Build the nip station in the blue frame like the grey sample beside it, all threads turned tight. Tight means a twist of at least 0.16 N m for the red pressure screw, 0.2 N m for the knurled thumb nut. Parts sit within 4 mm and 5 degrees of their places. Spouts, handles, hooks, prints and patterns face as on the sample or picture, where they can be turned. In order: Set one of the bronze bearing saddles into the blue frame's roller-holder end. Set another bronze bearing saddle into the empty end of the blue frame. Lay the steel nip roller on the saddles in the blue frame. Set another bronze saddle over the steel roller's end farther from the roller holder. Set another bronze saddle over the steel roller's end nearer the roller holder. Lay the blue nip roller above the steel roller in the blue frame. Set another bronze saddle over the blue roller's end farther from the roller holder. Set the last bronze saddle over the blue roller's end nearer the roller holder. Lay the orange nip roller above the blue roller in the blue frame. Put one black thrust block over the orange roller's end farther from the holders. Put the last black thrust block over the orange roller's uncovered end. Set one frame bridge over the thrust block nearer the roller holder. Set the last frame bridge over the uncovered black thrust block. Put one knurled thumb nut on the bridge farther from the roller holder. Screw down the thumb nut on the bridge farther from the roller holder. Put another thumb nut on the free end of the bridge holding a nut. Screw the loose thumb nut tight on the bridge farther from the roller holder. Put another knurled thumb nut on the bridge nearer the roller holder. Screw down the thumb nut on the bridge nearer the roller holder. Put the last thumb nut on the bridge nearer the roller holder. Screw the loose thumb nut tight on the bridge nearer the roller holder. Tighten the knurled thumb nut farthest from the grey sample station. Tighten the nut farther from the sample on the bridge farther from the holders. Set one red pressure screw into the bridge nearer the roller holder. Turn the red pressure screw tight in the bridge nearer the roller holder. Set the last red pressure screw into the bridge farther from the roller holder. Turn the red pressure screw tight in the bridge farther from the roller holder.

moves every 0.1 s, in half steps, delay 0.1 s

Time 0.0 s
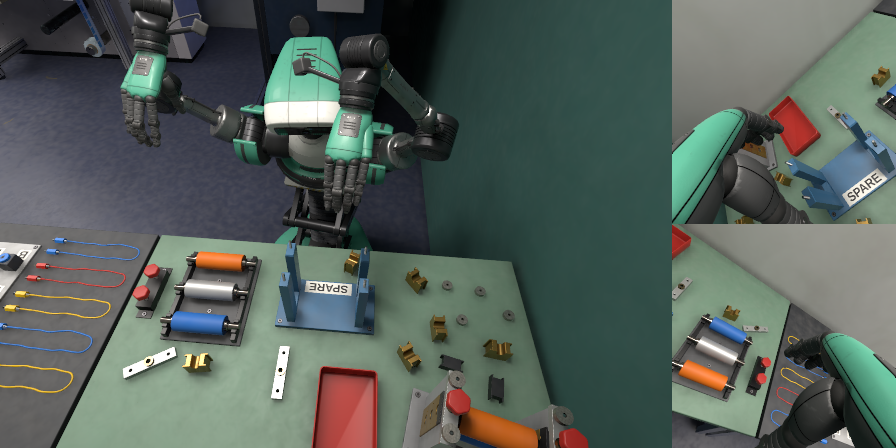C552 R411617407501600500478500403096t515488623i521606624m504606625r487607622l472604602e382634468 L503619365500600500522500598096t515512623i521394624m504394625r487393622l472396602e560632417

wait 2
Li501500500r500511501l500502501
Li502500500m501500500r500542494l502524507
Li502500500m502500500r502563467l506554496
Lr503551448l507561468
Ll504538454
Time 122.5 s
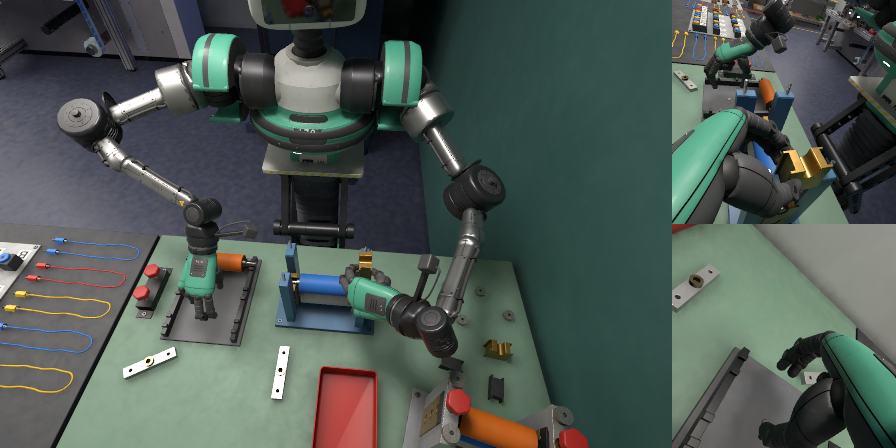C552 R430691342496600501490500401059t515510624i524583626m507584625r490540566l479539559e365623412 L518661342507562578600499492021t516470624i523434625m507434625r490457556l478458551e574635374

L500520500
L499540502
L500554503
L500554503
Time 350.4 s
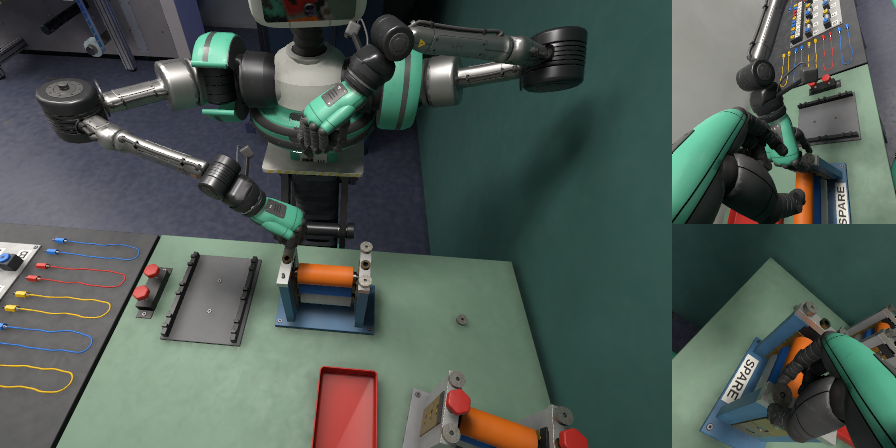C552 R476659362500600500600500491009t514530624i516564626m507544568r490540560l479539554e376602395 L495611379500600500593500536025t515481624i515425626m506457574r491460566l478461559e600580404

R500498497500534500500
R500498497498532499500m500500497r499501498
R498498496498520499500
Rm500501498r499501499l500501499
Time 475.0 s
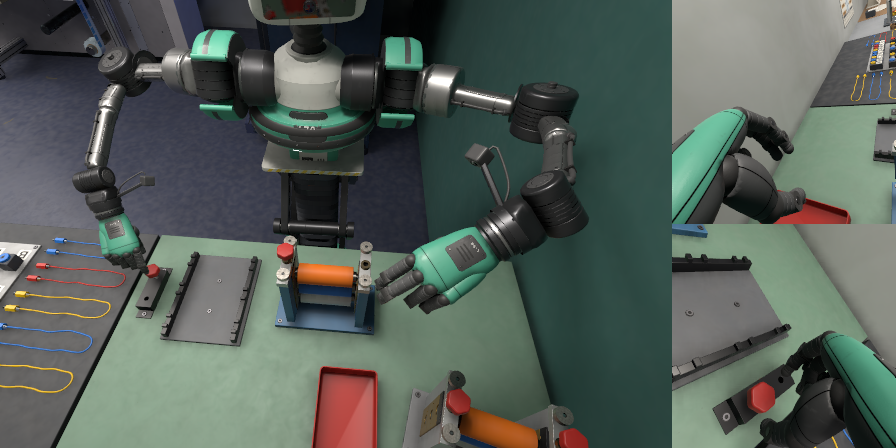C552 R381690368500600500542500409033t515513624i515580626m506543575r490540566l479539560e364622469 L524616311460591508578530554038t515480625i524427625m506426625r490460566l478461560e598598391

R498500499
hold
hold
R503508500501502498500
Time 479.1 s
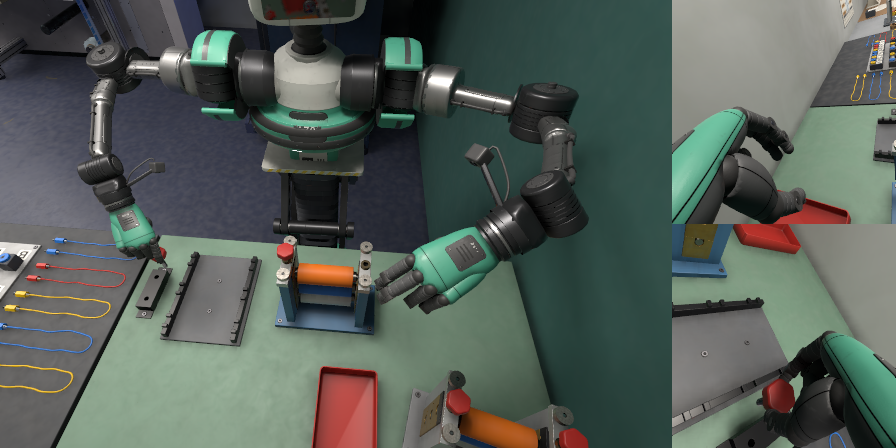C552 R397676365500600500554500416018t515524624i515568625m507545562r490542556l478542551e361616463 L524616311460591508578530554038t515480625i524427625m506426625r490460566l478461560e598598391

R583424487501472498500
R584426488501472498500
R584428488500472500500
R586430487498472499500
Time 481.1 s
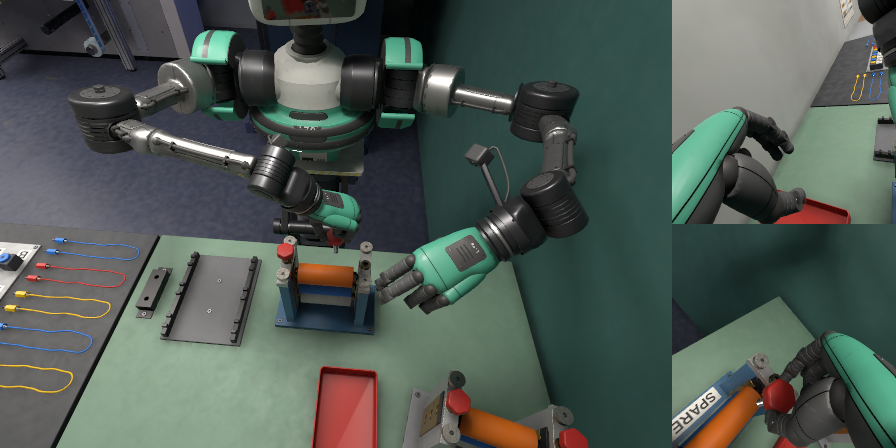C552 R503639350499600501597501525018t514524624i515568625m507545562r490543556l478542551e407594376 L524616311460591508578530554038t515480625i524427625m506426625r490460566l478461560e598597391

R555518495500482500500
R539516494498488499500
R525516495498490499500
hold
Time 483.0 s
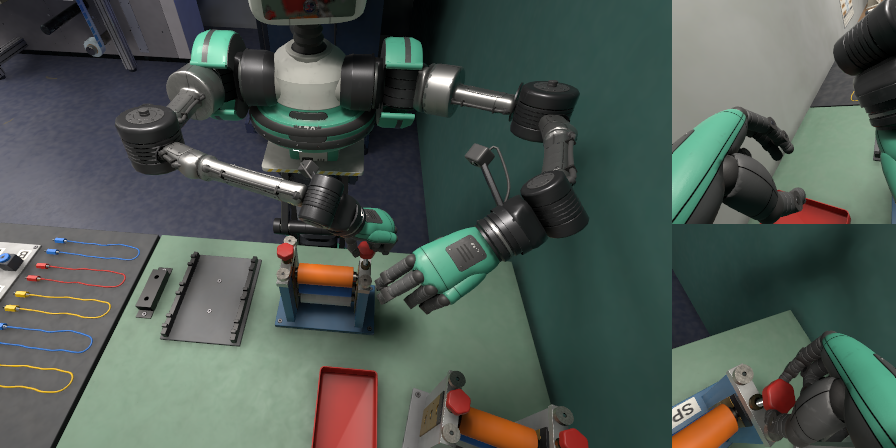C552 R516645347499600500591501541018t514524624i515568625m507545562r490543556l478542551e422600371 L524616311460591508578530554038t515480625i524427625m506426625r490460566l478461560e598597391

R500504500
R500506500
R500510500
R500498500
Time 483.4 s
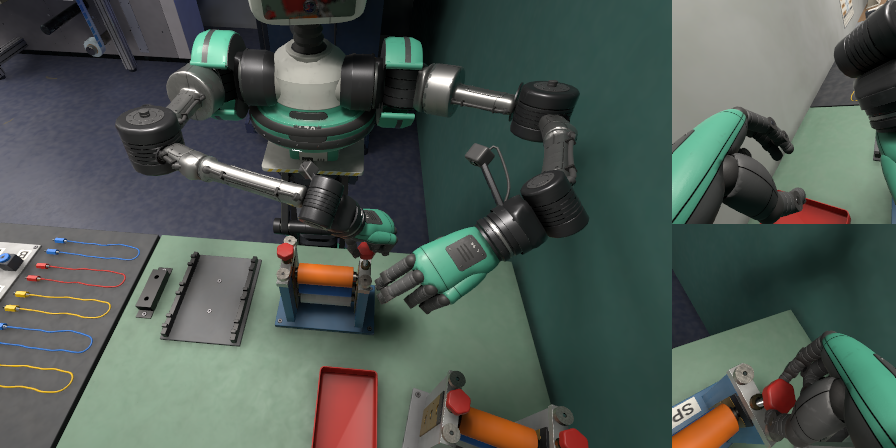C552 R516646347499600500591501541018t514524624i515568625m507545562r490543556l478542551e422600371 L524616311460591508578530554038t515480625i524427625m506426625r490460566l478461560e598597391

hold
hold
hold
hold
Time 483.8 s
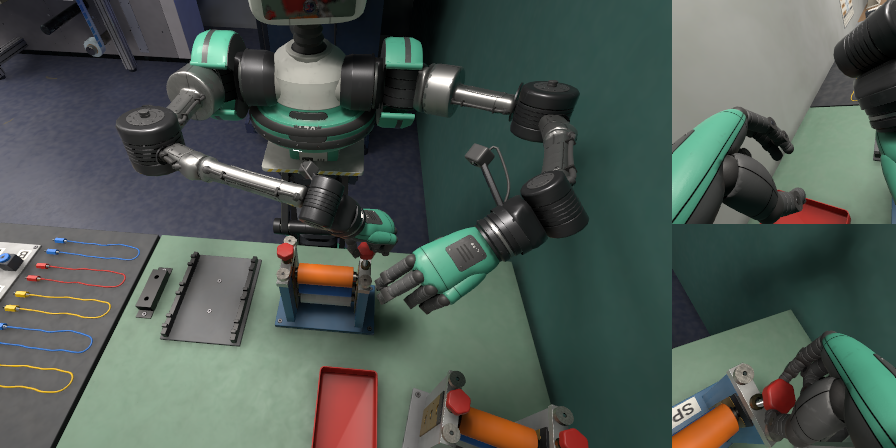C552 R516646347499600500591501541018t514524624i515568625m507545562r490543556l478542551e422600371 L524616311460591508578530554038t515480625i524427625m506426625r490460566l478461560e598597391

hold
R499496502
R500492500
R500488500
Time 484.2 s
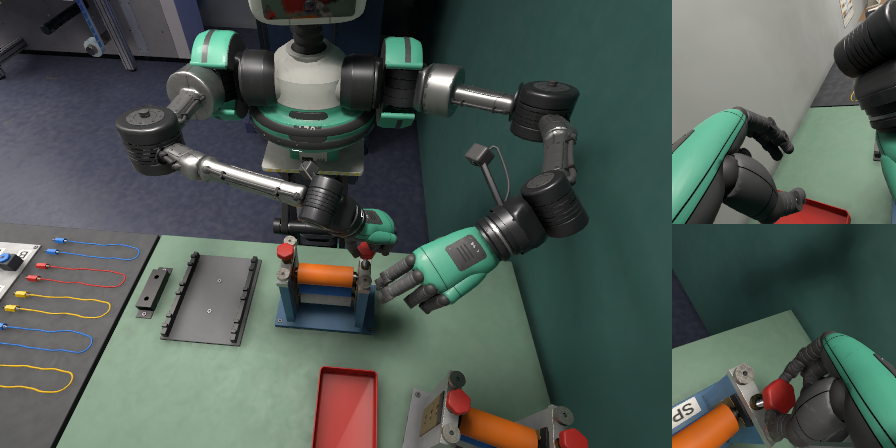C552 R516646347499600500591501541018t514524624i515568625m507545562r490543556l478542551e422600371 L524616311460591508578530554038t515480625i524427625m506426625r490460566l478461560e598597391

R502490501
R499494502
R499496502
R500498500
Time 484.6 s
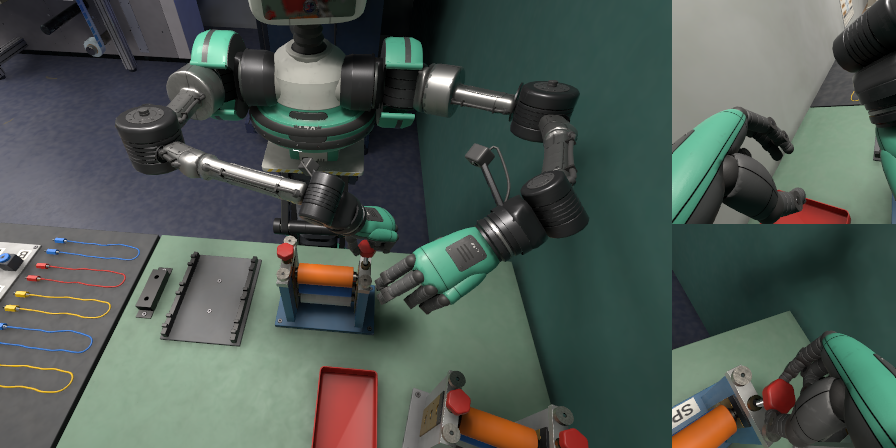C552 R516644347499600500591501541018t514524624i515568625m507545562r490543556l478542551e422599371 L524616311460591508578530554038t515480625i524427625m506426625r490460566l478461560e598597391

hold
R500500500501500498500
R500502503
R500504506
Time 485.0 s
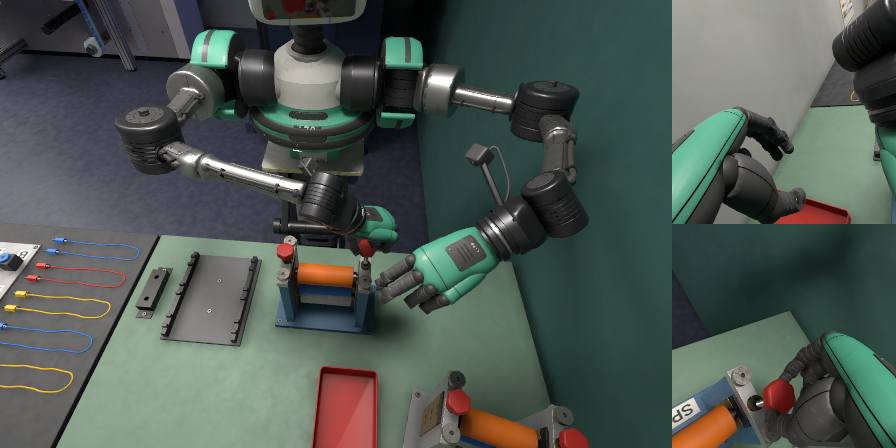C552 R516644347500600500591500541018t514524624i515568625m507545562r490543556l478542551e422600371 L524616311460591508578530554038t515480625i524427625m506426625r490460566l478461560e598597391

R500504503498500499500
hold
R500498500
hold
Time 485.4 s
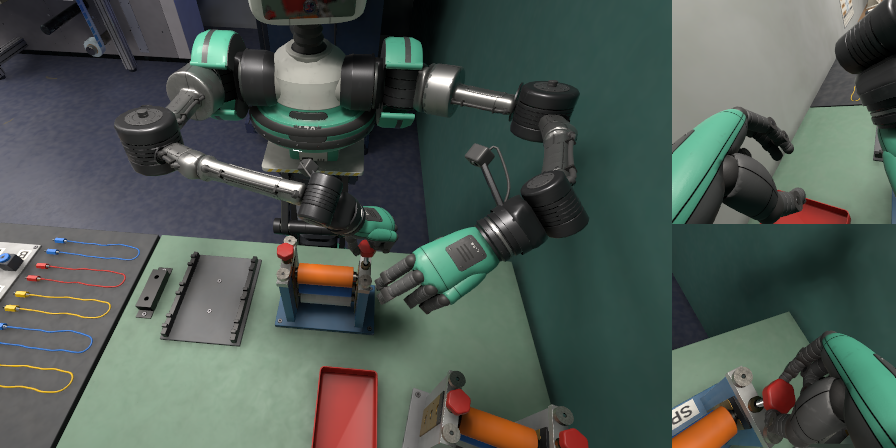C552 R517645348501600500591500541018t514524624i515568625m507545562r490543556l478542551e422600371 L524616311460591508578530554038t515480625i524427625m506426625r490460566l478461560e598597391

hold
R499500502
R499502502
R499504502
R500504500
R500504500
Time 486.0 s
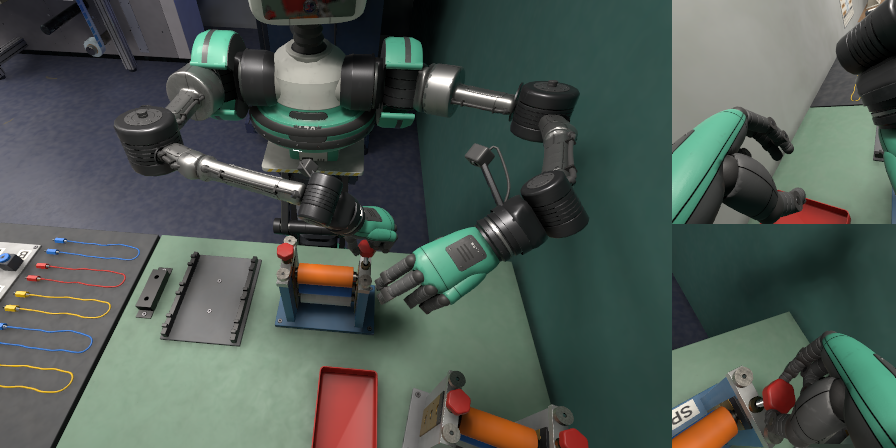C552 R517645348501600500591500541018t514524624i515568625m507545562r490543556l478542551e421600371 L524616311460591508578530554038t515480625i524427625m506426625r490460566l478461560e598597391

R500504500
R500506500
R500506500
R499508502
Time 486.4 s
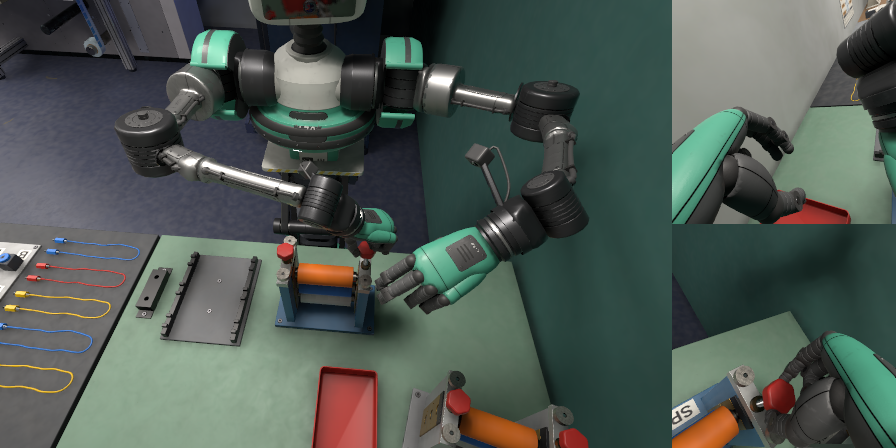C552 R517647348501600500591500541018t514524624i515568625m507545562r490543556l478542551e421601371 L524616311460591508578530554038t515480625i524427625m506426625r490460566l478461560e598597391

R499510502
R500510500
R500510500
R502510501
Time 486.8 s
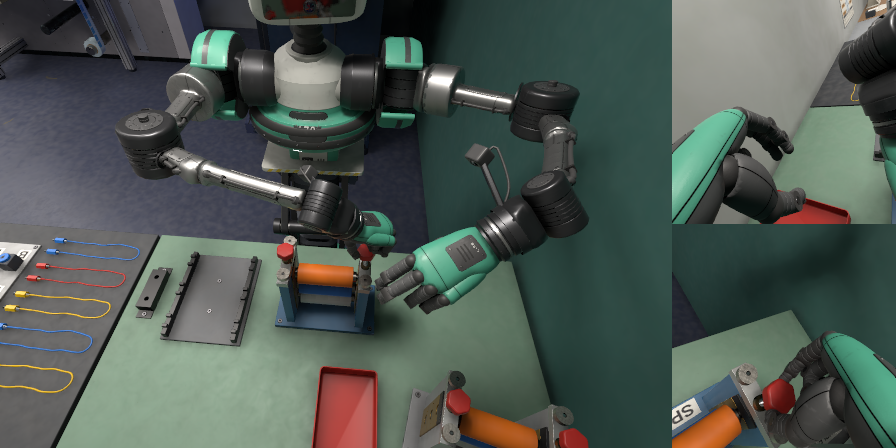C552 R516649348501600500591500541018t514524624i515568625m507545562r490543556l478542551e421602370 L524616311460591508578530554038t515480625i524427625m506426625r490460566l478461560e598597391

R500510500
R499510502
R499510502
R500508500
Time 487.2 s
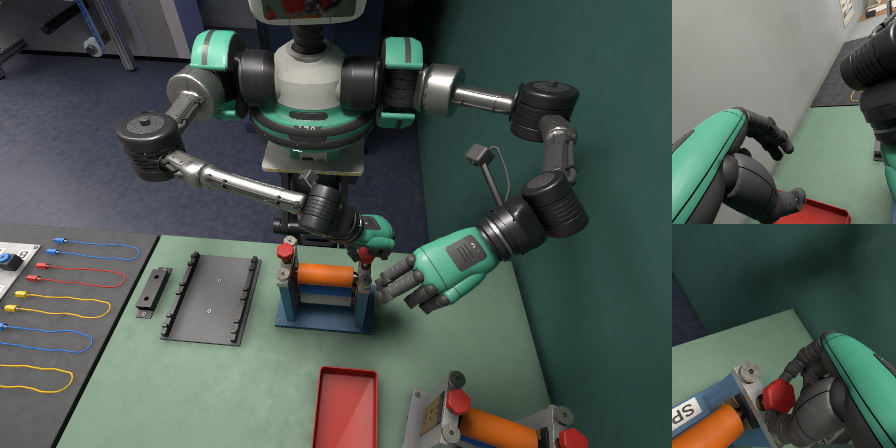C552 R517651348501600500591500541018t514524624i515568625m507545562r490543556l478542551e421603370 L524616311460591508578530554038t515480625i524427625m506426625r490460566l478461560e598597391

R499498502
hold
hold
hold
hold
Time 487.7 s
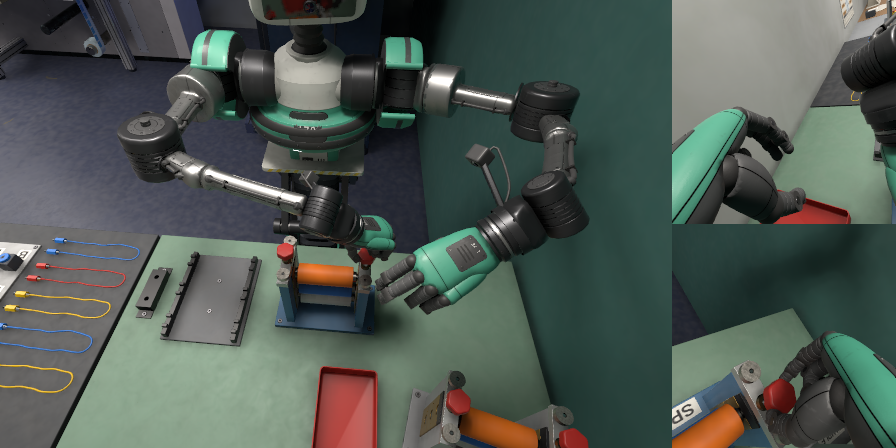C552 R517651348501600500591500541018t514524624i514569625m507545562r490543556l478542551e421604370 L524616311460591508578530554038t515480625i524427625m506426625r490460566l478461560e598597391

Rt502511498
R499498502500504500500t502508499i502491498
R500500500500522500500t500502500i500497500
R498500499500544500500t500501500i499500500
R498500499500566500500t500501500i499500500e463458513
R500502497500580500500
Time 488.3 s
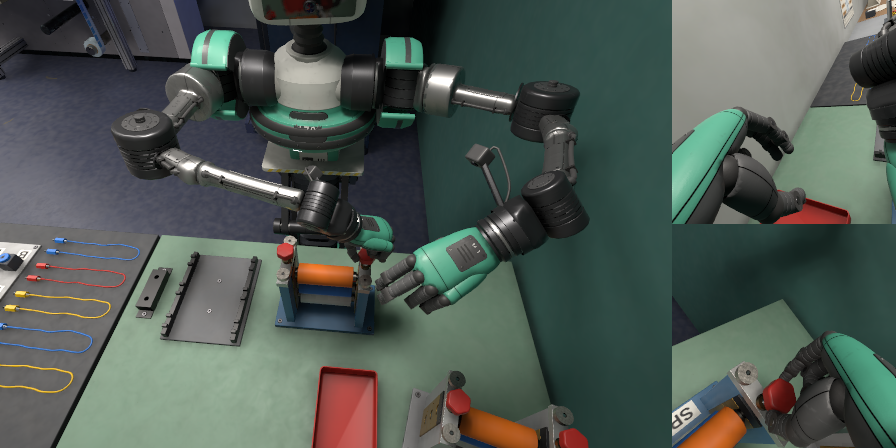C552 R517651348500600500597500525019t513523624i514570626m507545562r490543556l478542551e418602371 L524616311460591508578530554038t515480625i524427625m506426625r490460566l478461560e598597391

R500500497498582499500e489406525
R500500500498578499500t500499500i500499500e514388533
R500498500500568500500t501495499i501503499
R500498500500556500500t501494499i501504499
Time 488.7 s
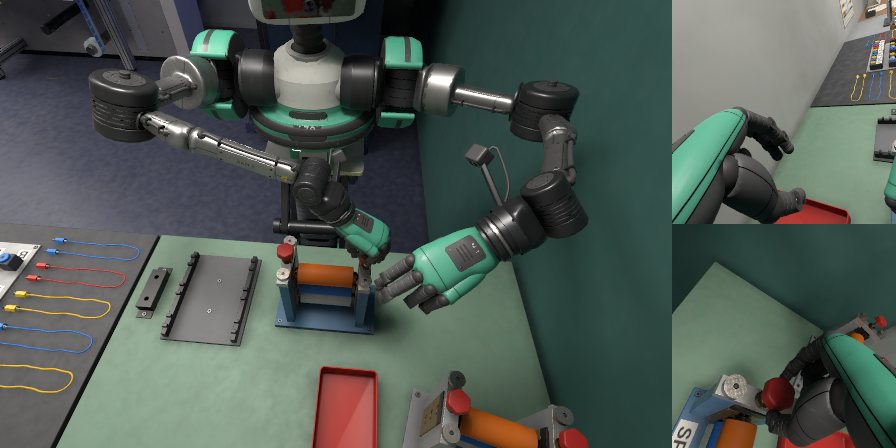C552 R517652347501600500594499467020t513523624i514571626m507545562r490543556l478542551e416583376 L524616311460591508578530554038t515480625i524427625m506426625r490460566l478461560e598597391

R500498500500536500500t500497500e516472512
R498498499t500499500m500499504r500499504l500499503
R491500487t501500501m500498507
R481500473t501501501m500499511r500498510l501497509
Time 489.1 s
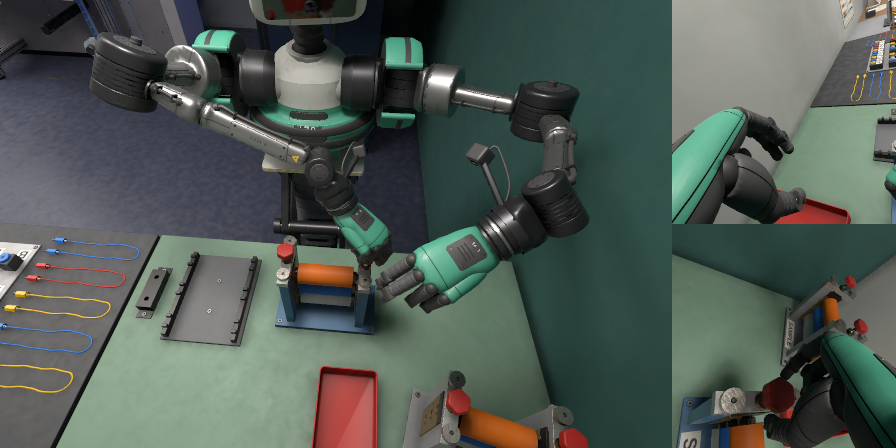C552 R517652348500600500582500443026t514519624i515575625m507545563r490542556l478542551e420575379 L524616311460591508578530554038t515480625i524427625m506426625r490460566l478461560e598597391

R483500474t501504501i500496501l501498507
R487498484t501505500i500496500
R495500493t500505500i500495500
Rt500503499
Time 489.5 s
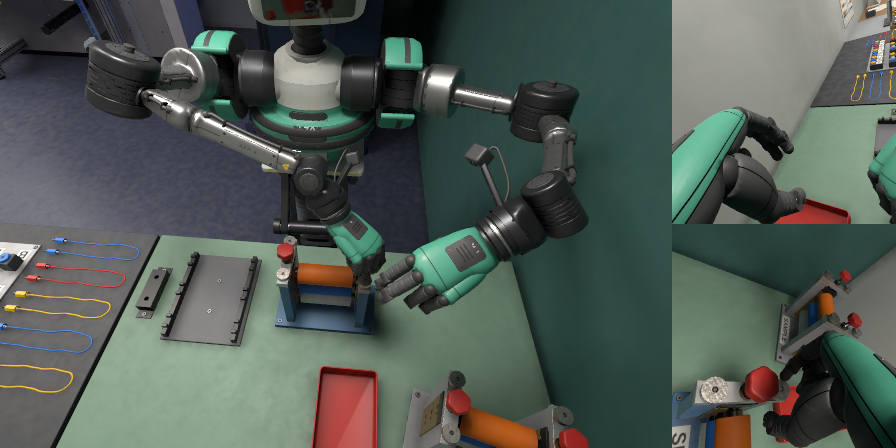C552 R514652343500600500582500443021t515522625i515573626m507544574r490540566l479539559e417577379 L524616311460591508578530554038t515480624i524427625m506426625r490460566l478461560e598597391

Rt501507499i501493499m500500499r500500498l500500499
Rt500499500i499500500m499500500r500499500l501500500
R500498500t500504499i500495499m500500499r500500499l500500499
R511498494t500498501i500501501m500500501r500500501l500500501
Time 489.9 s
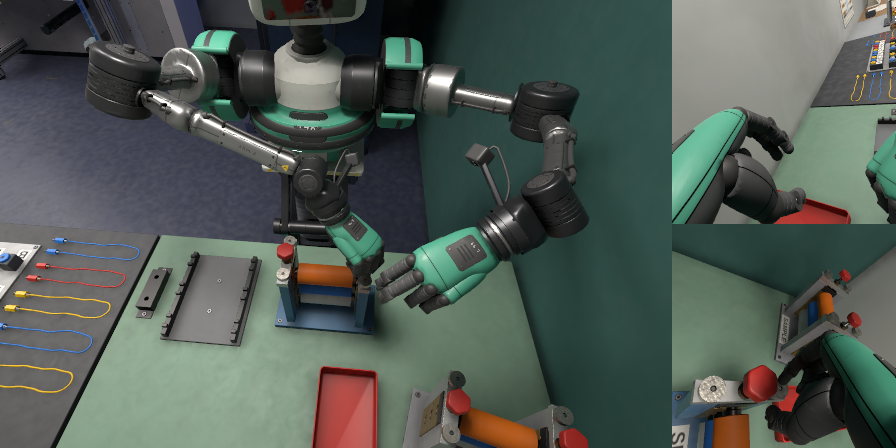C552 R514652342500600500582500443014t515527624i516568625m507544574r490540565l479539559e417577379 L524616311460591508578530554038t515480625i524427625m506426625r490460566l478461560e598597391

R529498488
R547500519
R556500564t500499500
R524500579
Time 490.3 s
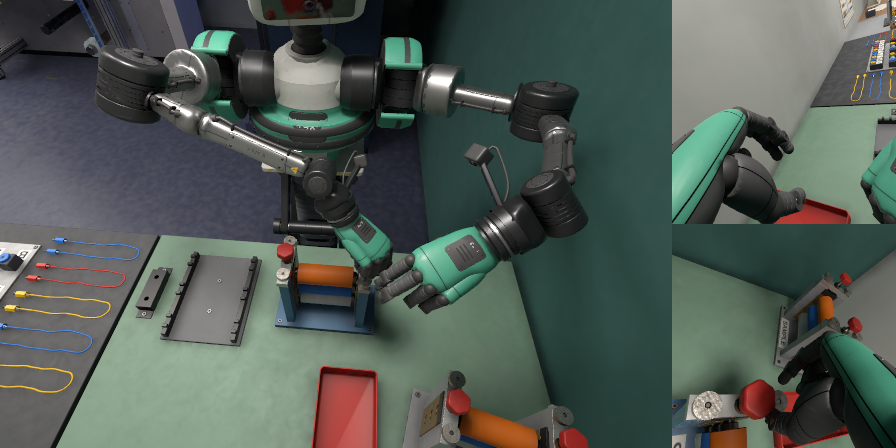C552 R519652342500600500582500443018t509523624i516569626m506543574r490540566l479539560e421578377 L524616310460591508578530554038t515480625i524427625m506426625r490460566l478461560e598597391

R481498571t515509501e477470520
R447498510t512511499
R438500449t503503500
R472504423t501500500
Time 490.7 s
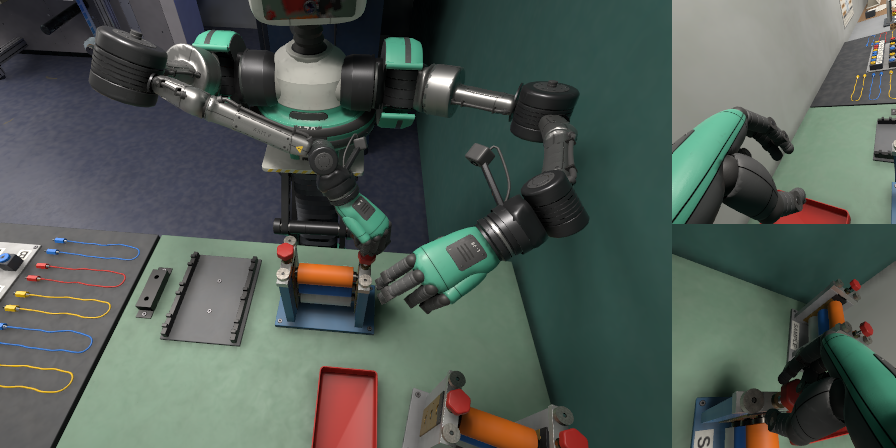C552 R517651353501600500582499443017t515525624i516570626m506544574r490540566l479539560e418573380 L525616311460591508578530554038t515480625i524427625m506426625r490460566l478461560e598597391

R512506425t498499500i497489498
R550502491i499492498e559498490
R564498555i499499499
R530498581
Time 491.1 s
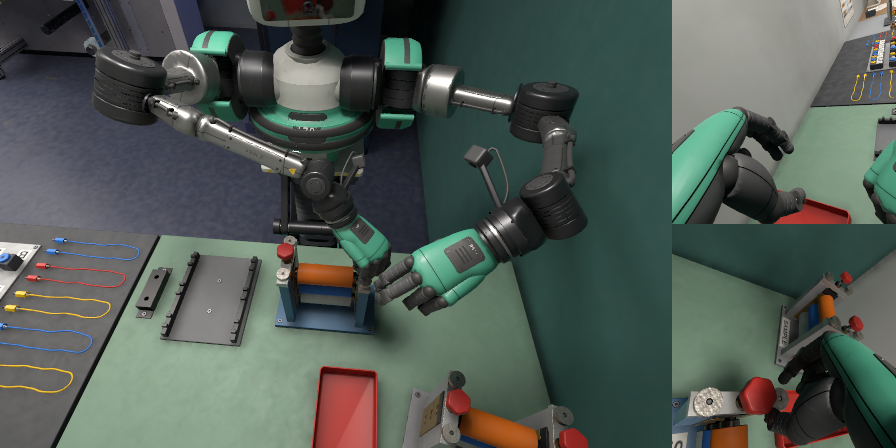C552 R518652342500600501582500443018t512523624i515568625m506544574r490540566l479539560e421578378 L523617310460591508579529554038t515480625i524427625m506426625r490460566l478461560e598597391

R483498575t514508501
R448498511t512511500
R438500444t503503500e449512504
R470502419t499500500
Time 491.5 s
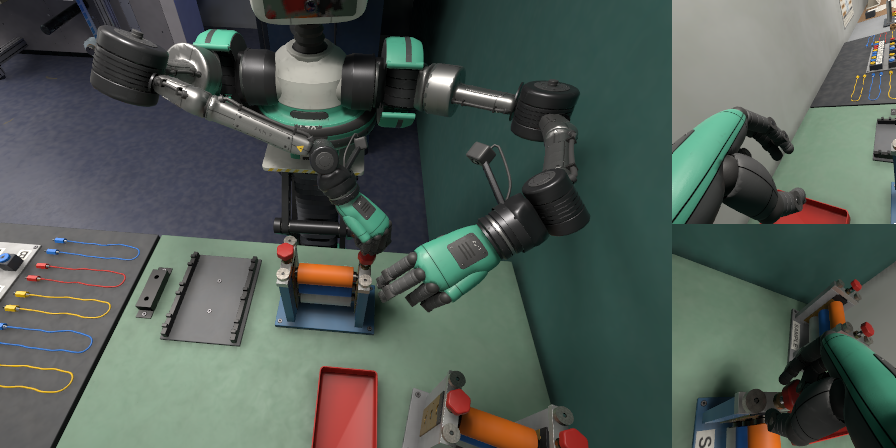C552 R517652354501600500582499443017t515525624i515569625m506544574r490540566l479539560e418574380 L525616312460591508578530554038t515480625i524427625m506426625r490460566l478461560e598597391

R512506425t498499500i498489499
R552502495
R564498558i500499500
R530496581e523464517
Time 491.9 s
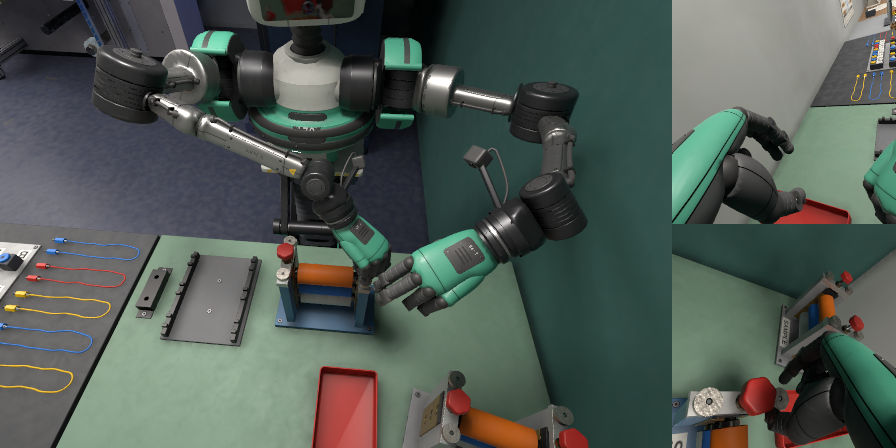C552 R518652342500600501582500443018t511523624i515569625m506544574r490540566l479539560e422577378 L523617310460591508579529554038t515480625i524427625m506426625r490460566l478461560e598597391

R483496575t514508501e480464523
R447498510t512511499
R438502444t503503500
R471504420t501500500
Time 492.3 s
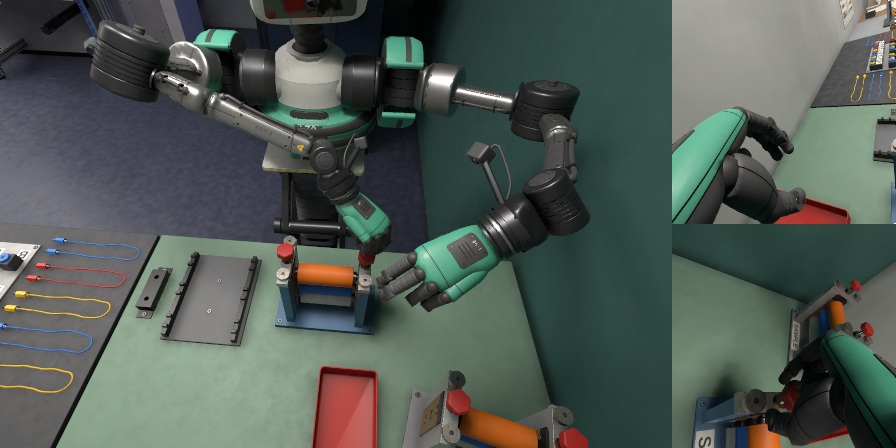C552 R517652354501600500582499443017t515525624i516570626m506544574r490540566l479539560e419572381 L525616312460591507578530554038t515480625i524427625m506426625r490460566l478461560e598597391

R512506428t498499500i499489499
R552502495i500494499e558498492
R564498558i500498500
R530496581i499500500
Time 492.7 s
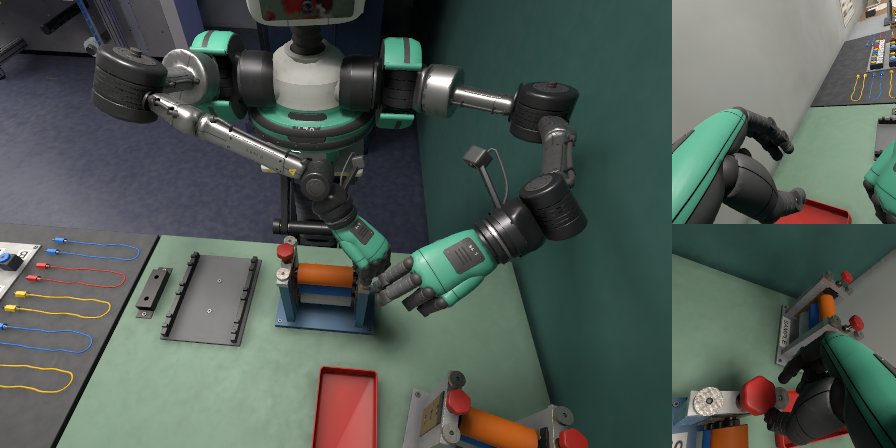C552 R518653342500600501582500443018t512523624i516569625m506544574r490540566l479539560e422577378 L523617309460591508579529554038t515480625i524427625m506426625r490460566l478461560e598597391

R484496573t514508501
R447498510t512511500e451488513
R435502444t503503500e448514502
R471504420t500499500
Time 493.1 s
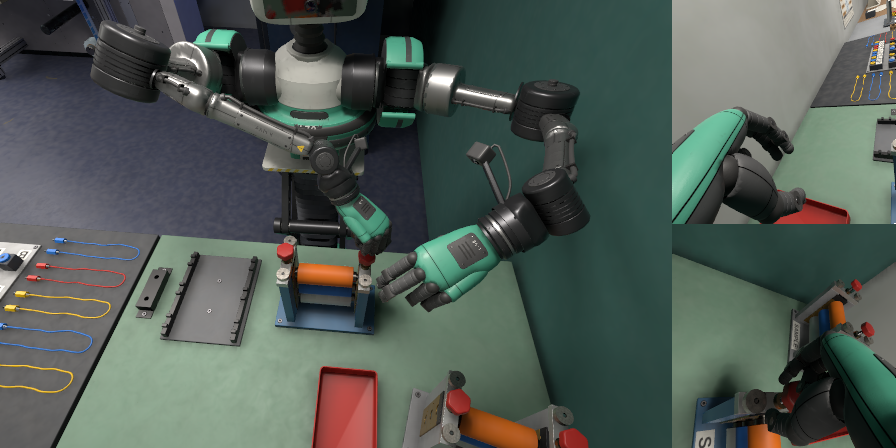C552 R518652354500600500582500443017t514524624i515569625m506544574r490540566l479539560e419572381 L525616311460591508578530554038t515480625i524427625m506426625r490460566l478461560e598597391

R513506427t498499500i499488499
R553500493i500493499
R564498558t499500500i500498500e559474506
R529498583i499500500
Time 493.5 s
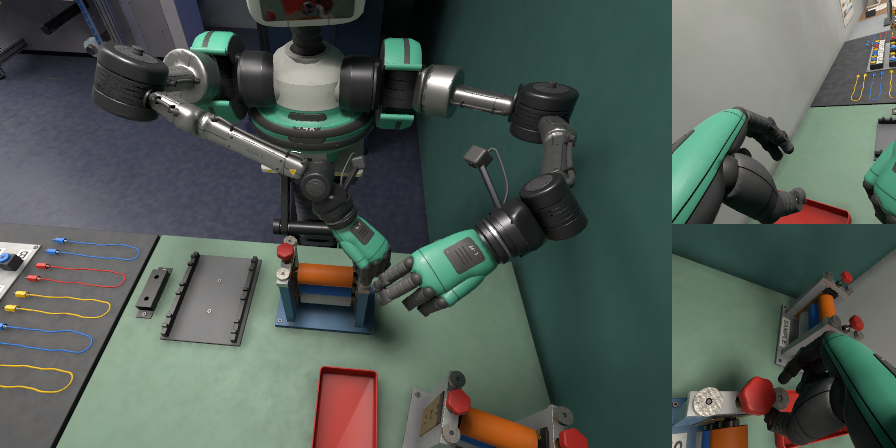C552 R518653342500600501582500443018t512523624i516568626m506544574r490540566l479539560e422577378 L523617310460591508579529554038t515480625i524427625m506426625r490460566l478461560e598597391

R483498575t515508501i500501500
R447498510t512511500
R438500444t503503500
R471504420t500499500e486526488
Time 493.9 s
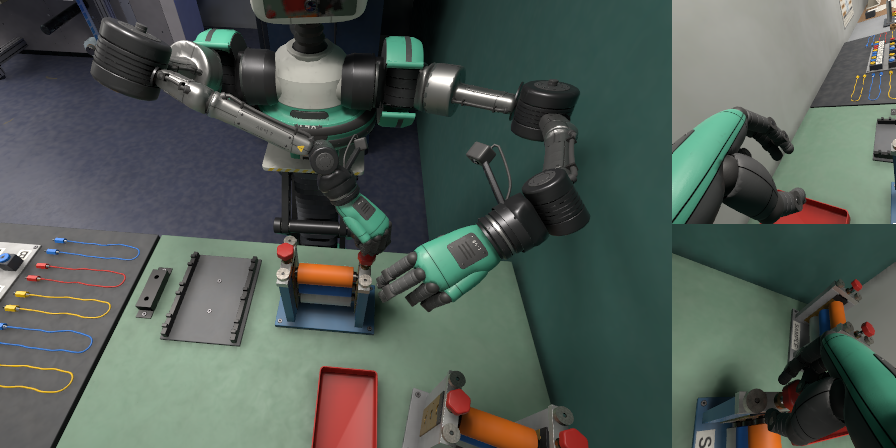C552 R517652354501600500582499443016t515525624i516569626m506544574r490540566l479539560e420571381 L525616312460591508578530554038t515480625i524427625m506426625r490460566l478461560e598597391

R512506425t498499500i497489499
R552502492i499493499
R564498558t499500500i499499500
R529496583e524462518
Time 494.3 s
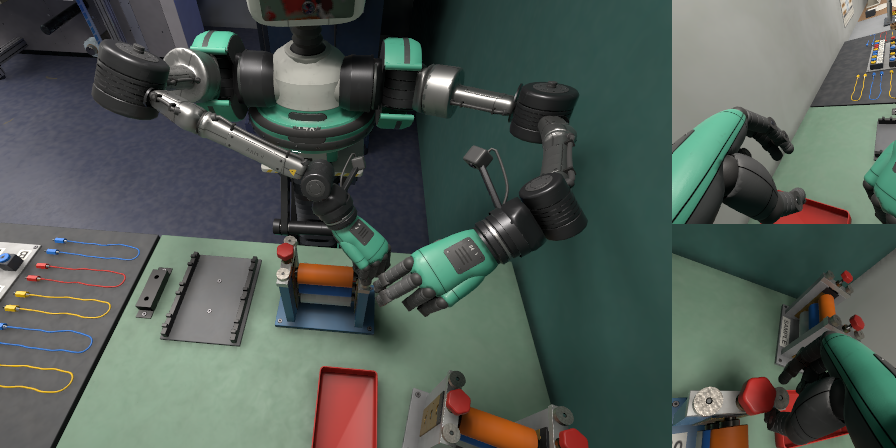C552 R517653341501600501582500443016t515525624i515569626m506544574r490540566l479539560e422576378 L524617310460591508578530554038t515480625i524427625m506426625r490460566l478461560e598597391

R483498575t514508501i500501500e476472519
R450498509t512511500e439510503
R438502444t503503500
R471502420t501500500
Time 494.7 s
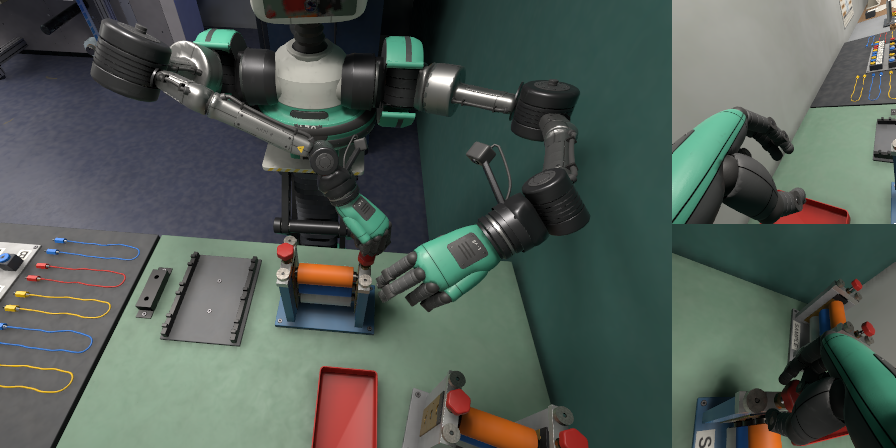C552 R517652354501600500582499443016t515525625i516570626m506544574r490540566l479539560e419573381 L525616312460591507578530554038t515480625i524427625m506426625r490460566l478461560e598597391

R513506427t499499500i499489499
R552502495t499499500i500494499
R564498558i500498500e557476504
R530496581i499500500
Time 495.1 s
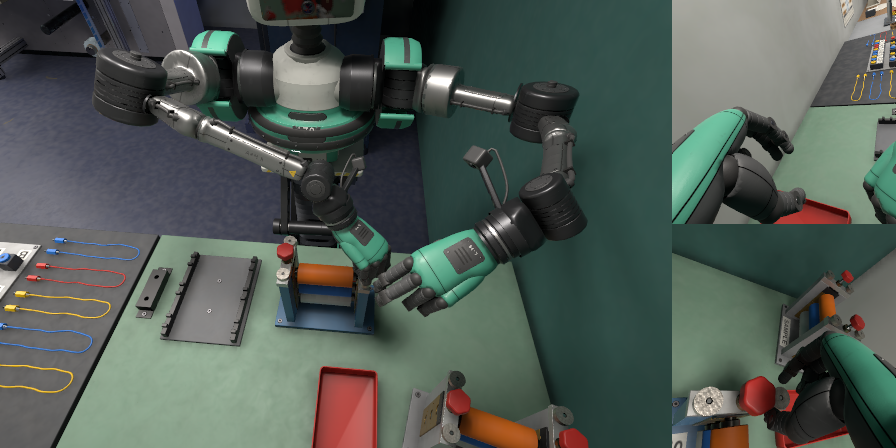C552 R517653341501600501582500443016t515525625i516569626m506544574r490540566l479539560e421578377 L524617310460591508578530554038t515480625i524427625m506426625r490460566l478461560e598597391

R483498575t514508500
R448498511t512511499
R438500444t503503500
R471502420t500499500e487522491
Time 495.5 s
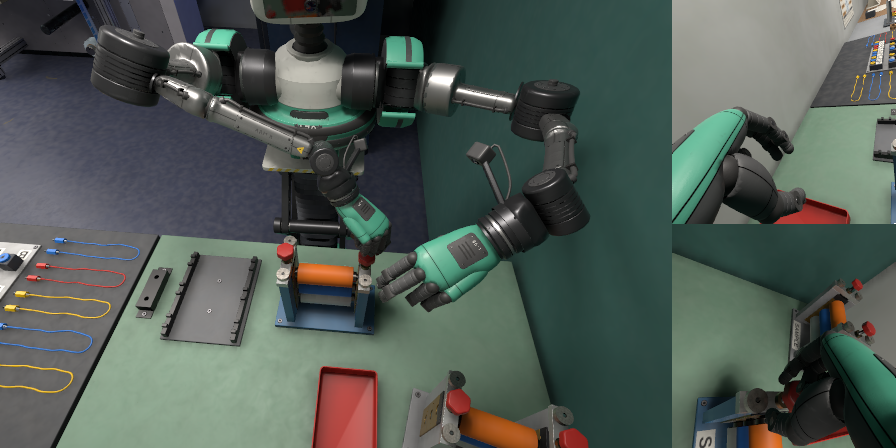C552 R517652354501600500582499443016t515525624i516570626m506544574r490540566l479539560e419573380 L525616312460591508578530554038t515480625i524427625m506426625r490460566l478461560e598597391

R512506425i499489498
R553502493i500494499
R564498558i500499500
R529496583e521466515
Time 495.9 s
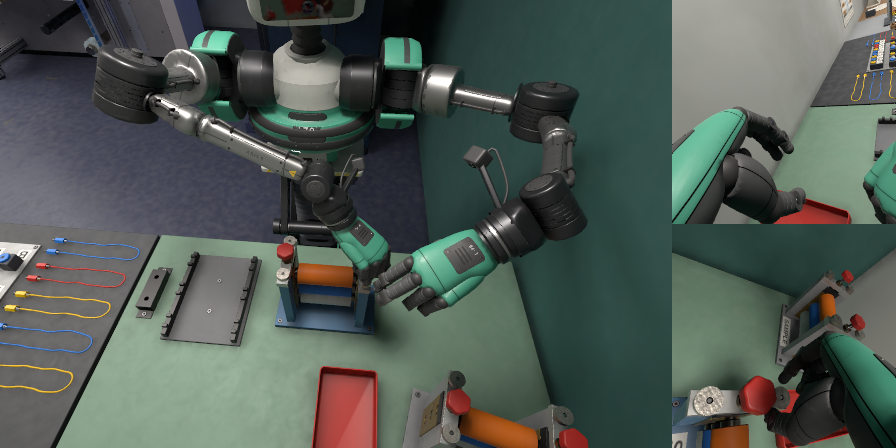C552 R518653342500600501582500443018t512523624i516569625m506544574r490540566l479539560e422577378 L523617310460591508579529554038t515480625i524427625m506426625r490460566l478461560e598597391

R483496575t514509501e479466521
R448498508t511511500e451488513
R438500444t503503500
R471504420t500500501
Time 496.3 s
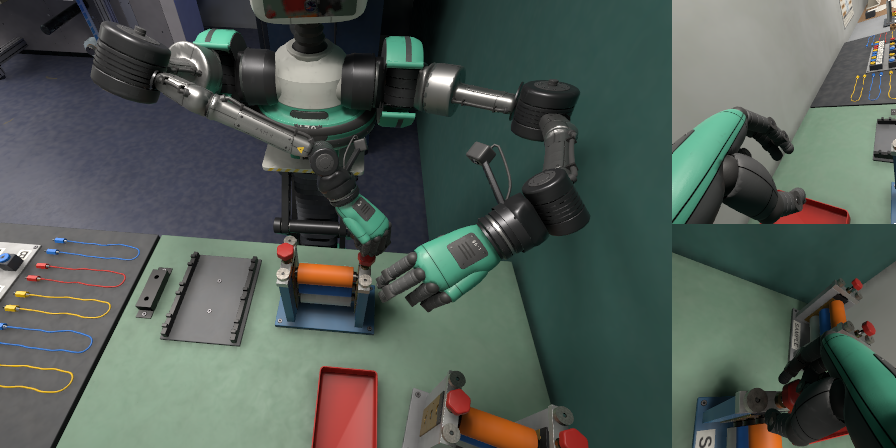C552 R517653353501600500582499443017t515525624i516570626m506544574r490540566l479539560e420572381 L525616312460591508578530554038t515480625i524427625m506426625r490460566l478461560e598597391

R513506427t498499500i497488498
R553502493
R564498558i500499500e560474507
R534496580
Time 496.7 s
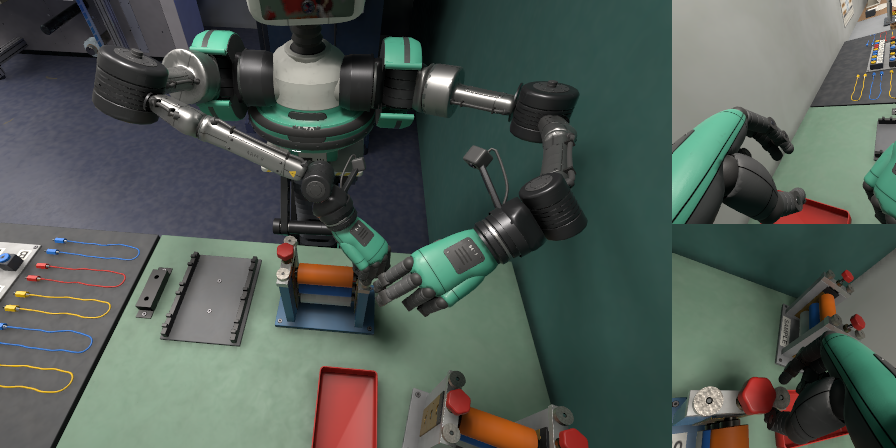C552 R518654342500600501582500443018t512523625i515568625m506544574r490540566l479539560e422577377 L523617310460591508579529554038t515480625i524427625m506426625r490460566l478461560e598597391

R494496569t514507501
R459496504t514513500
R442500445t503503500
R452502440
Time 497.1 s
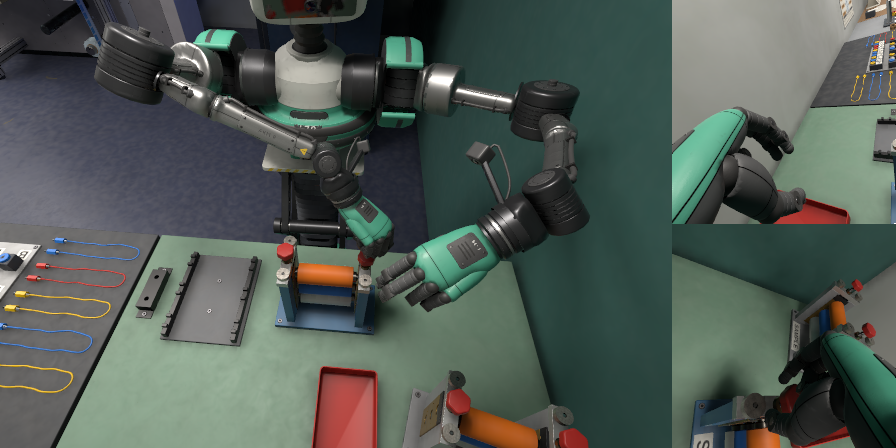C552 R518653352500600500582500443016t515525624i515569626m506544574r490540566l479539560e421573380 L525616312460591507578530554038t515480625i524427625m506426625r490460566l478461560e598597391

R469504465t498499500i499493499
Ri500495499
Rt499499500i500499500
R505498507
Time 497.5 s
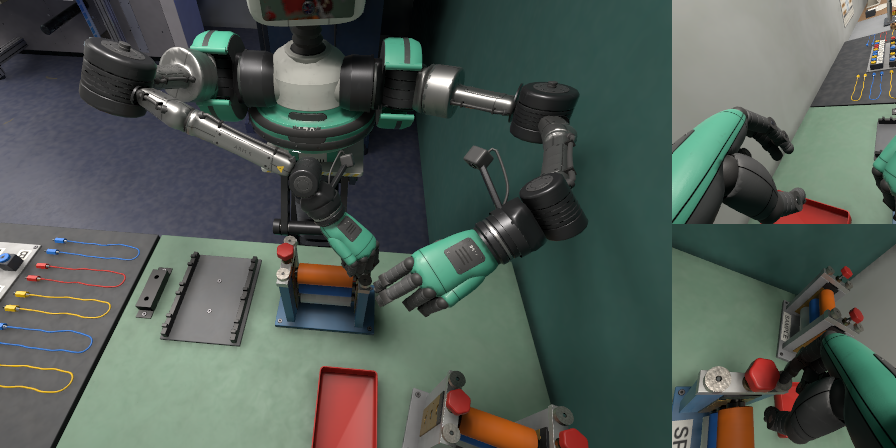C552 R511653343501600501582500443016t516525624i515569625m506544574r490540566l479539560e416576379 L524617310460591508578530554038t515480625i524427625m506426625r490460566l478461560e598597391

hold
hold
R500502500
R502500501
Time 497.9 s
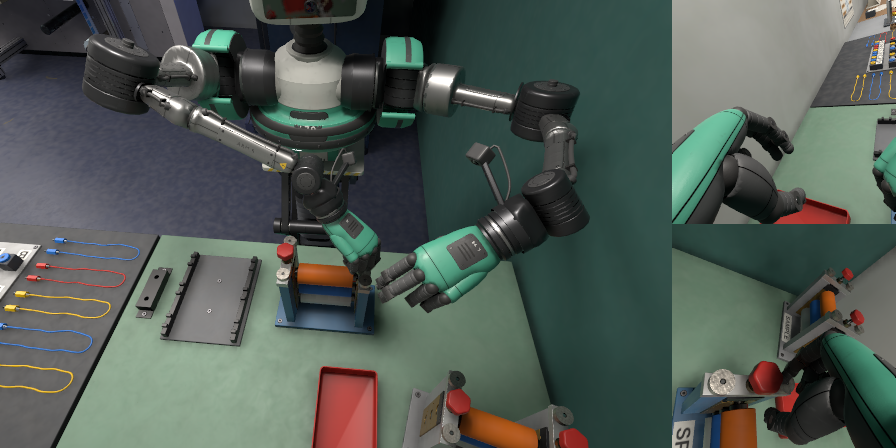C552 R512653344500600500582500443017t515525625i515569626m506544574r490540566l479539560e416576380 L524616311460591508578530554038t515480625i524427625m506426625r490460566l478461560e598597391

hold
hold
hold
Ri500501500
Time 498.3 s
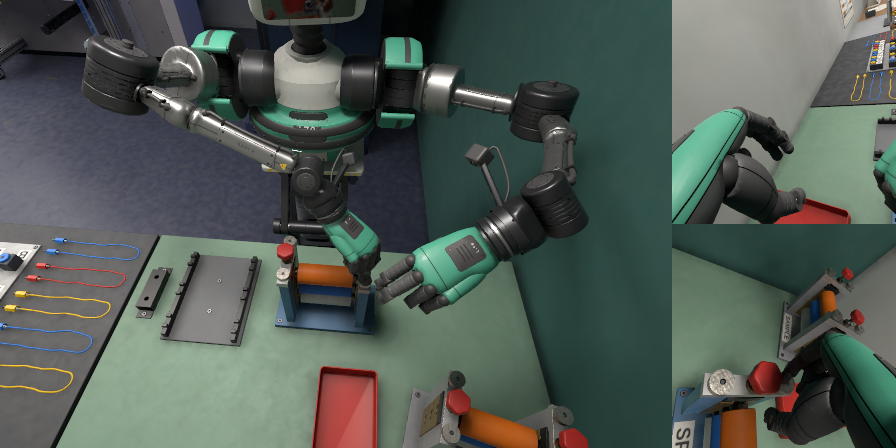C552 R513653344500600500582500443017t515525625i515569626m506544574r490540566l479539560e416576379 L524616311460591508578530554038t515480625i524427625m506426625r490460566l478461560e598597391

Rt500494501i501508501m499500508
Rt499481502i502520502m498508528
Rt500470500i505529500m498534546
Rt500470497i506524498m499557540
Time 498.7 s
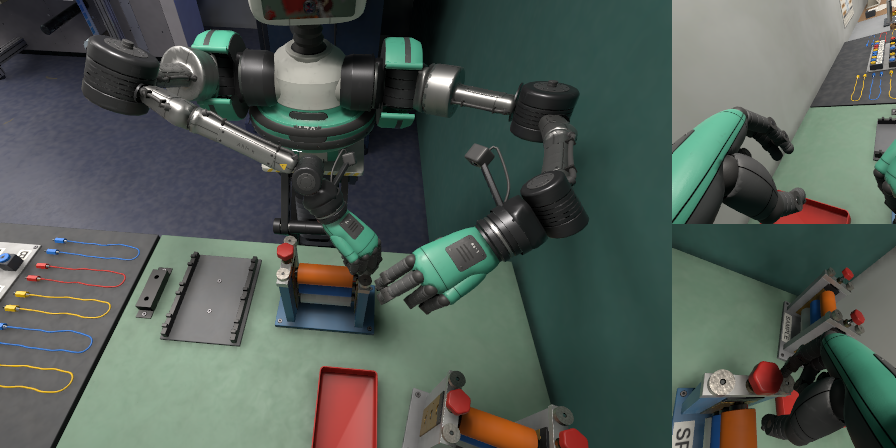C552 R512653344500600500582500443037t515513626i516583628m506546594r490540566l479539560e416576380 L524616311460591508578530554038t515480625i524427625m506426625r490460566l478461560e598597391

Ri506517496m500547522
Ri504508498m503529504
Rm502514500
Ri501501500
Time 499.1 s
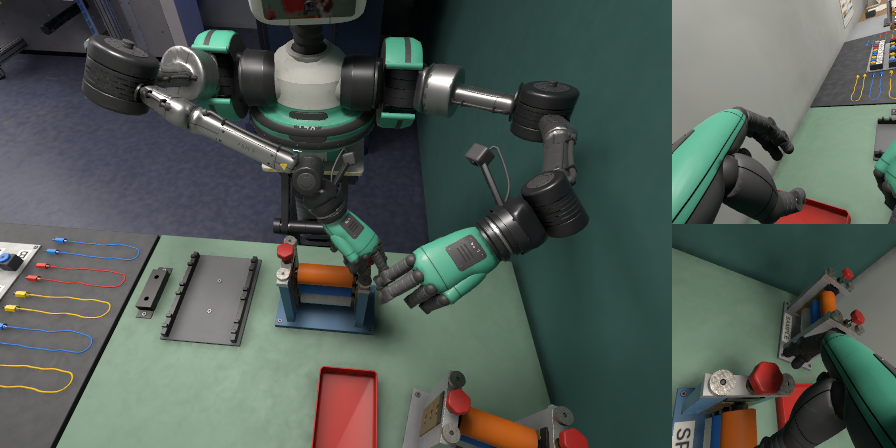C552 R513653344500600500582500443096t515489623i523606624m506600626r490540566l479539560e416576380 L524616311460591508578530554038t515480625i524427625m506426625r490460566l478461560e598597391

hold
R506500502t500510501i500495501m500493499e509492502
R517500504t500516501i500490501m500488499
R522498508t500516501i500488501m500489500
